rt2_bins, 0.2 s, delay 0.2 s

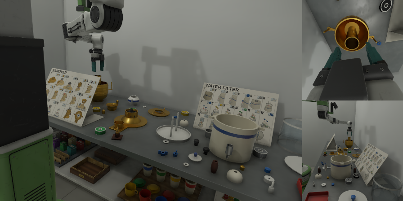R 767 442 252, 0 0 -100, -100 -1 0, 76. Base. Camera -358 -579 469, 86 42 -28, 46 -89 9

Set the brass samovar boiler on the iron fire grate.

0 129 129 111 128 128 128 48 128 128 128
